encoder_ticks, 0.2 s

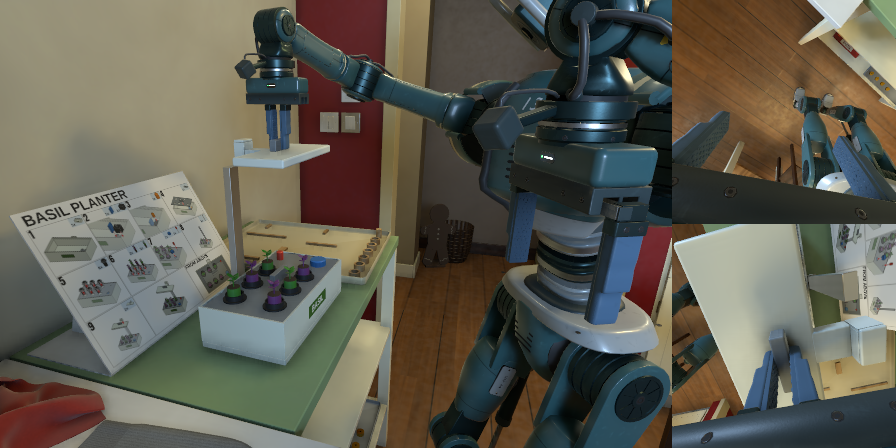R joints 110 35 -88 82 105 -106 -15, 501 -185 358, 0 0 -100, 90 -43 0, 13. L joints 98 91 -69 138 113 -108 51, 253 329 293, 0 -1 -100, 0 -100 1, 110. Torso joints 473. Base. Camera 490 643 447, -12 -95 -30, -99 12 0
3302,2445,1046,2979,3244,847,1877,13,3165,3083,1260,3623,3331,814,2633,110,473,0,0,2048

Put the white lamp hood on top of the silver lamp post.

3320,2359,1030,2883,3254,854,1872,0,3166,3082,1260,3624,3332,814,2634,110,473,0,0,2048
